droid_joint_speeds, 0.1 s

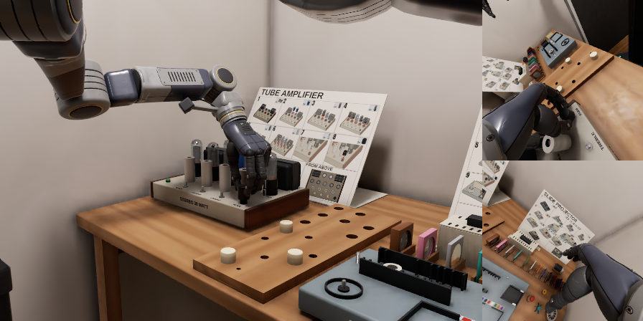R joints 65 79 -52 106 67 -98 28, 482 -313 332, 0 0 -100, 100 0 0, 96, tips 15 -12 123, 21 106 124, 4 106 125, -13 107 122, -28 104 102. L joints 48 66 -75 58 99 -89 -92, 516 264 85, 0 0 -100, 13 99 0, 23, tips 15 -27 125, 24 -66 126, 6 -65 126, -10 -40 60, -22 -40 54. Torso joints 619. Base. Camera -147 -355 342, 71 67 -22, 69 -73 0

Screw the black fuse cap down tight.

[-0.01, 0.01, 0.00, -0.02, 0.00, 0.00, -0.01, 0.00, 0.000, 0.000, 0.000, 0.000, 0.000, 0.000, 0.000, 0.000, 0.000, 0.000, 0.000, 0.000, 0.000, 0.000, 0.000, 0.76, -0.39, -0.14, 1.12, -0.78, 1.03, 2.14, 0.69, -0.001, -0.002, -0.010, 0.000, 0.010, 0.001, 0.000, 0.000, 0.000, 0.000, 0.000, 0.021, -0.008, -0.002, 0.027, -0.004, 0.000, 0.000, 0.00]
